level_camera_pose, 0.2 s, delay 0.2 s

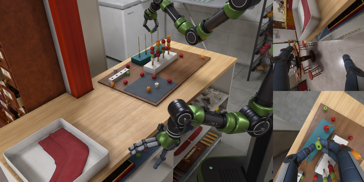R 67 645 1722, 4 98 20, 99 -2 -10, 12, tips 0 -15 145, 12 13 146, -12 14 146. L -13 758 659, -78 60 -20, 58 80 15, 126, tips 0 75 145, 12 -74 147, -12 -74 147. Base. Camera 861, -3 56 83, 100 6 0
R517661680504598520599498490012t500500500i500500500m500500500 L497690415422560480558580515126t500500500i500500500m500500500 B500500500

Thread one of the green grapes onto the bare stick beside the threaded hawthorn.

R517660680504598520599498488010t500499500i500501500
